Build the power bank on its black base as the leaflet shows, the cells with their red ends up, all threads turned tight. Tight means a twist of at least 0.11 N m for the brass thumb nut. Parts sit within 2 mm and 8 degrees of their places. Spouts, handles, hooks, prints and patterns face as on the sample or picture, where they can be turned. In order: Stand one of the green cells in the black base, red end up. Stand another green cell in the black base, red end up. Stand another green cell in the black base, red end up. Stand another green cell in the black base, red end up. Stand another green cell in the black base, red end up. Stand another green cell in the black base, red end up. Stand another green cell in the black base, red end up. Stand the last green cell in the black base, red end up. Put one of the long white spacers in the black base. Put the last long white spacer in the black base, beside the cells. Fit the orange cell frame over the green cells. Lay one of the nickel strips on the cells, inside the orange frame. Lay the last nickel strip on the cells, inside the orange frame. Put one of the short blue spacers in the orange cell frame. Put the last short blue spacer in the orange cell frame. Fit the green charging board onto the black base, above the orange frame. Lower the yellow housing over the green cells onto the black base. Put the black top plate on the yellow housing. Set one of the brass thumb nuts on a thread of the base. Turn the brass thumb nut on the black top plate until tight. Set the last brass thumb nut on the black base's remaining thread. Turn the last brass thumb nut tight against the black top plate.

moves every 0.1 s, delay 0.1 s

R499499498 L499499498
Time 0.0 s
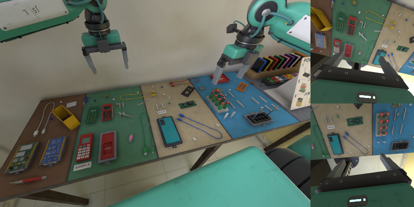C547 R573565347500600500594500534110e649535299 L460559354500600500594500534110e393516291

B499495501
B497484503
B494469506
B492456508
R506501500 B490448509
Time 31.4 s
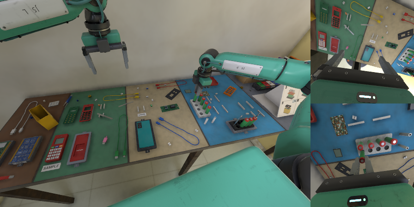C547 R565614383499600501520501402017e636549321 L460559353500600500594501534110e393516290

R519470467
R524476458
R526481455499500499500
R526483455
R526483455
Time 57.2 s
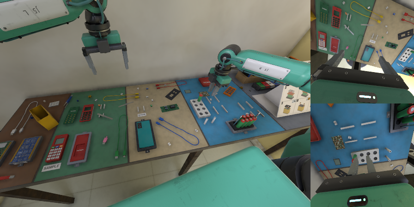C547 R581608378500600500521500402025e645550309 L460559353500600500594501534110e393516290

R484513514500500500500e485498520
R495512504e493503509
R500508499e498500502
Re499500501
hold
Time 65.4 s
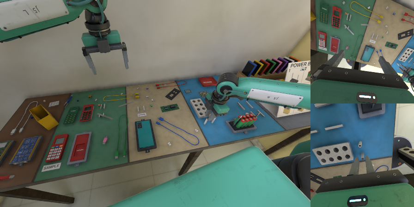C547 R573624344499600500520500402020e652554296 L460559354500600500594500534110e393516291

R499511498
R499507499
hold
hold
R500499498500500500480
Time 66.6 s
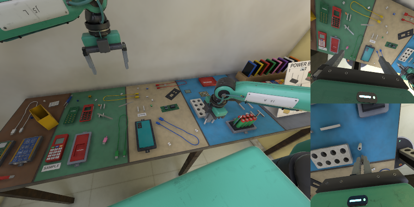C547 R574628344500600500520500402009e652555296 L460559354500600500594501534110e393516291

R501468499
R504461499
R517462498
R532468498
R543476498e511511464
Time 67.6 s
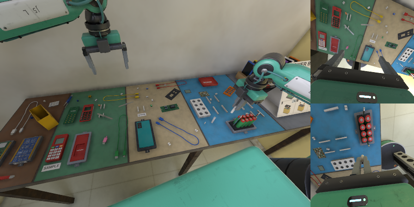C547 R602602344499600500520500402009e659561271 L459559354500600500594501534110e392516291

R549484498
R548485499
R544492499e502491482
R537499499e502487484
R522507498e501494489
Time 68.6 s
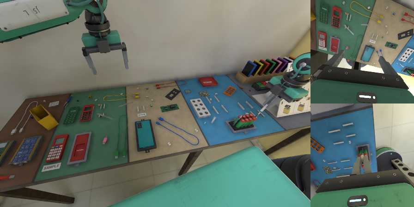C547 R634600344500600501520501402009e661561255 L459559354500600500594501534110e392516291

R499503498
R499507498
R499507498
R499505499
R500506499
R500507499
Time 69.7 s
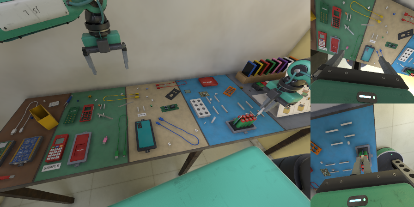C547 R634605343500600501520501402009e661560254 L459559354500600500594500534110e392516291

hold
R500499498
R499500498
R499500499
R499499500
R500499499
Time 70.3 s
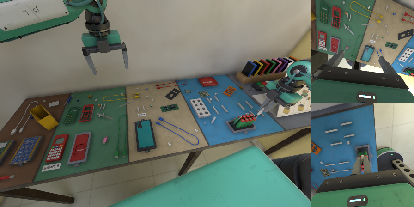C547 R634606343500600501520501402009e661560254 L459559354500600500594501534110e392516291

R500499498
hold
R499499499
hold
hold
hold
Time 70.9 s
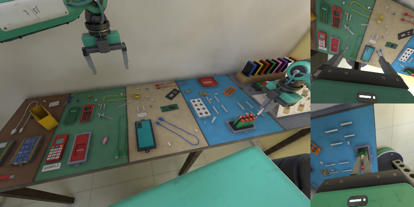C547 R634606343500600501520501402009e661560254 L459559354500600500594501534110e392516291

R499508499
R499518499e500503500
R499526499
R499529499
R499526499
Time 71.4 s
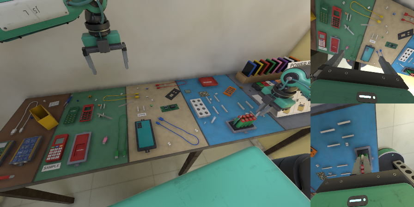C547 R634615343500600500520500402009e660561254 L459559354500600500594501534110e392516291

R499521499
R499513499
R499507499
hold
hold
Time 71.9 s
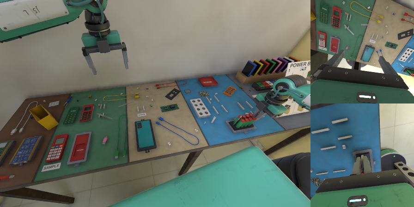C547 R634623343500600501520501402009e661559254 L459559354500600500594500534110e392516291

hold
R499499499500500500510
R499499499500500500508
hold
hold
R500494499
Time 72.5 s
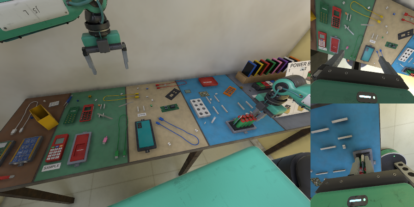C547 R634624343500600500520500402017e661559254 L459559354500600500594500534110e392516291

R500485499e500504500
R500478499
R500475499
R499474499
R499473498
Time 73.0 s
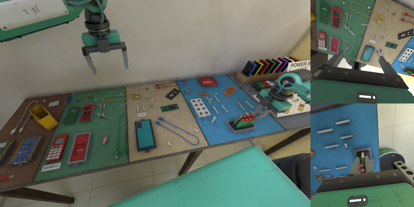C547 R634616344500600501520501402017e661560253 L459559354500600500594501534110e392516291

R494473499e500501506
R486473499e500503509
R473481500500500500503
R460495501
R452505502
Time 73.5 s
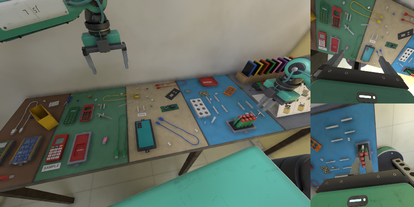C547 R628603344500600501520501402020e660560257 L459559354500600500594501534110e392516291

R450508501
R450508501e496497532
R451507501
R451507502
R450508501
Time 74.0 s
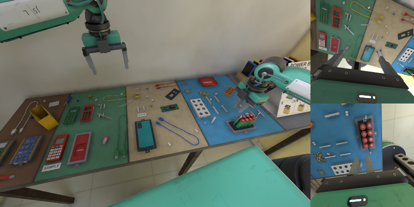C547 R602607345500600501520501402020e659558272 L459559354500600500594501534110e392516291

R456513501500499500500
R467522500
R480525499
R492520499
R499511499
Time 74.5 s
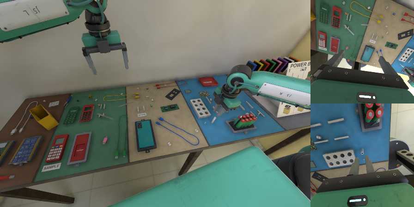C547 R582617346501600500521500402020e655555288 L460559354500600500594501534110e393516290

R500504499
hold
hold
hold
R501505499
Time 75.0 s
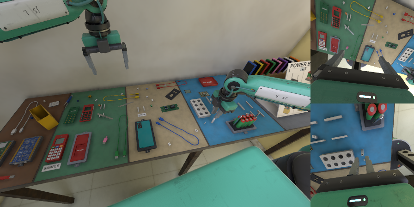C547 R582620346500600500521500402020e655555289 L460559354500600500594500534110e393516291

R502512498
R502515498
R501514499
R499510499500500501500
R499506499
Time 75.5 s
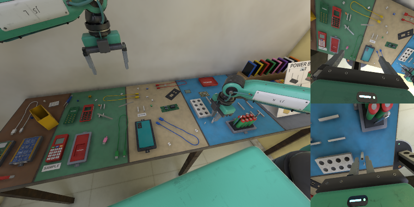C547 R582627346500600500521500402020e655555289 L460559354500600500594501534110e393516291

R500503499
hold
hold
R499498499500500500480
hold
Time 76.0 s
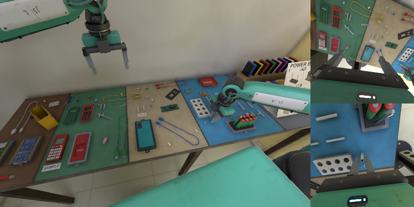C547 R583629346499600500521500402019e655555289 L460559354500600500594501534110e393516291

hold
hold
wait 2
R499490499
R500478499
R501466498
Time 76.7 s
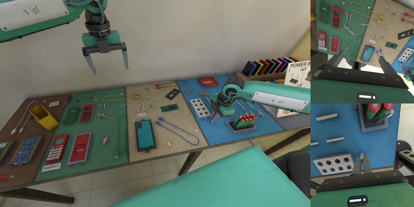C547 R582627346499600500521500402009e655555289 L460559354500600500594501534110e392516290

R504458497
R514457494e505503483
R526460490500500499500e507507473
R535464486
R539468485
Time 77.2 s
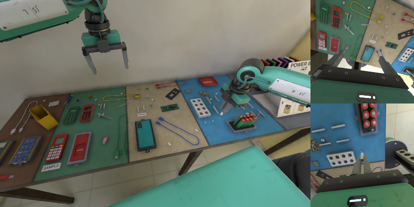C547 R589606344499600500520501402009e658556280 L460559354500600500594500534110e393516290

R539476485
R534485488
R521498492
R507509496
R500509499
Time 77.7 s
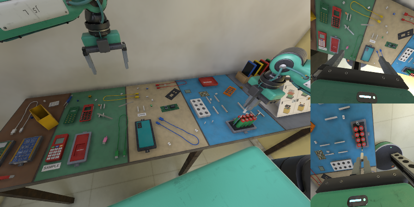C547 R607597338499600500520500402009e660559263 L459559354500600500594500534110e392516291

Re500503501
hold
hold
R499504499
R499507500
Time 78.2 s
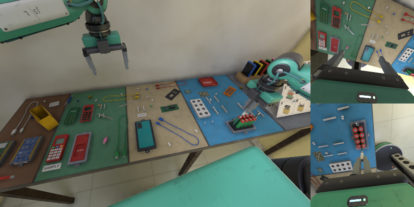C547 R607600338500600500520500402009e660561263 L459560354500600500594501534110e392516291

R499507500501500501500
R499506499
R499506498
R500507498
R501505499
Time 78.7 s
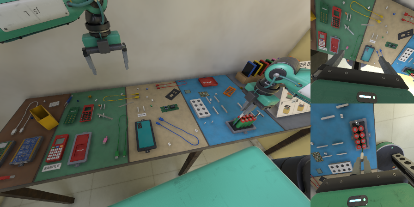C547 R607604338499600501520501402009e660560262 L459560354500600500594501534110e392516291

hold
R499499499
R497499499
R498499499
R501499500
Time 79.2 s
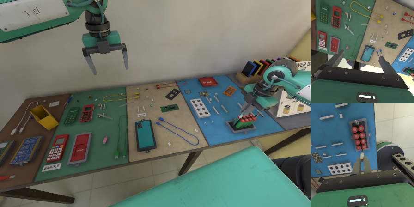C547 R607606338499600501520501402009e660560262 L459560354500600500594501534110e392516291

R500499499
R499500497
R499500498
R499500500
R500499500
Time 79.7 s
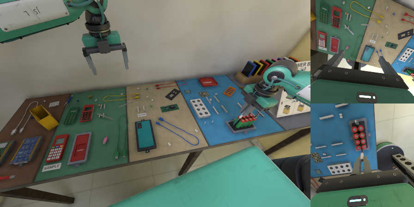C547 R607606338499600501520501402009e660560261 L459560354500600500594500534110e392516291

R500499498
hold
R499500499
hold
hold
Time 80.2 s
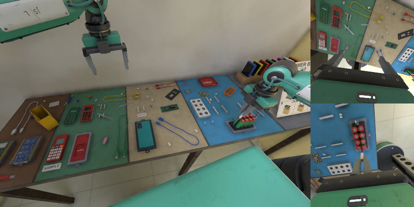C547 R607606338499600501520501402009e660560261 L459560354500600500594501534110e392516291

hold
R499507499
R499517499
R499526499e500501500
R500529499e500501500
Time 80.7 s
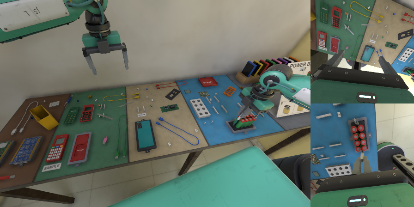C547 R607611338499600501520501402009e660559261 L459560354500600500594500534110e392516291

R500526499e499500503
R499521499
R499513499
R499506499
R499502499
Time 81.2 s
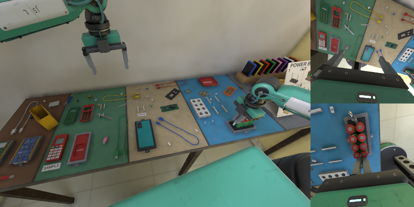C547 R607623338499600501521501402009e660559261 L459559354500600500594500534110e392516291

hold
hold
R499499499500500500510
R499499499500500500508
R500498499
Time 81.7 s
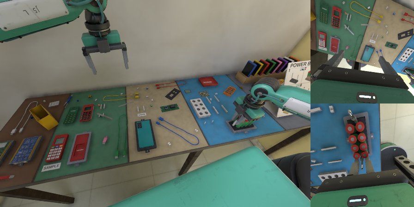C547 R607623338499600501521501402019e660559262 L459559354500600500594501534110e392516291

R500490499
R500480499
R500475499
R499473498
R499472498e500503502
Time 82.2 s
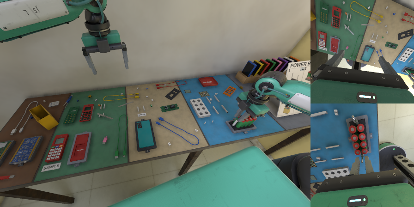C547 R607615338499600501520501402017e661559261 L459559354500600500594501534110e392516291

R500471501e499505506
R505475512500497500500
R510482526500494500540
R514496538500492499540
R517505545500490499540
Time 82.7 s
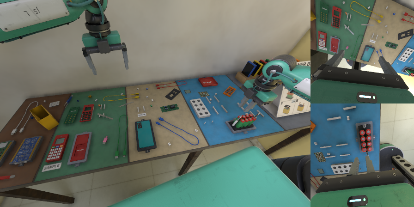C547 R610604346499600501526501403033e660560266 L459559354500600500594501534110e392516291

R518510547500489500519
R518510547501489500500
R518510547501489500500
R518510548501489499500
R518510548501489499500
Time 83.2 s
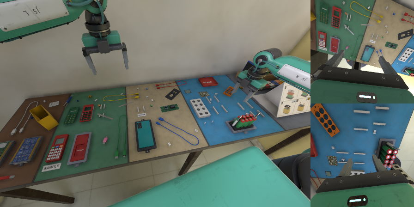C547 R620609372499600500545500411063e657555283 L459559354500600500594501534110e392516291

R518510548501489500500
R519510548501490500500
R519510548501490499500
R518511547501489499500
R517513546501489499500
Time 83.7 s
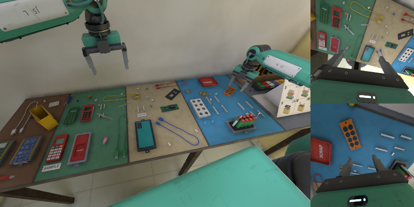C547 R629615398499600500561501421063e648553303 L459559353500600500594501534110e392516290

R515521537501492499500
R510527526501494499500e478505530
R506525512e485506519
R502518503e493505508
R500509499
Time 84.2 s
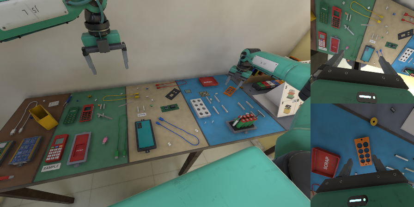C547 R635627412499600500570500429063e637555319 L459559353500600500594501534110e392516290

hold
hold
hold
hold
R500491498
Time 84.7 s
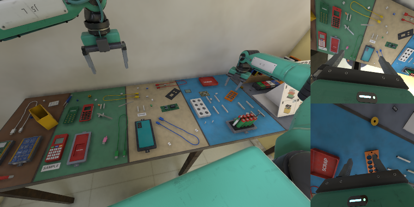C547 R635628412500600500570500429063e636555320 L459558353500600500594500534110e392516290

R499484495
R497486483
R496494471
R497502467500499500500
R496508472
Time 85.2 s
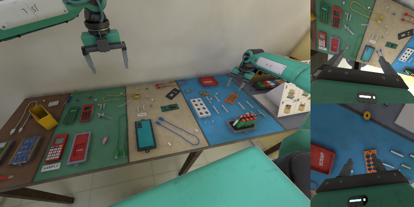C547 R635624404500600501570500429063e642554313 L460558353500600500594500534110e392516290

R497511483
R498510493
R498506498
hold
hold
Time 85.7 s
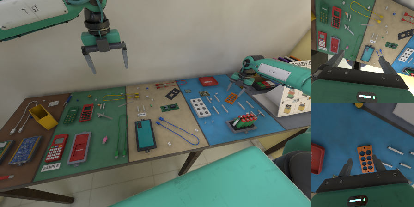C547 R633629399500600500571500429063e646555307 L459559353500600500594501534110e392516290

hold
hold
R500490498
R499483496
R496489487
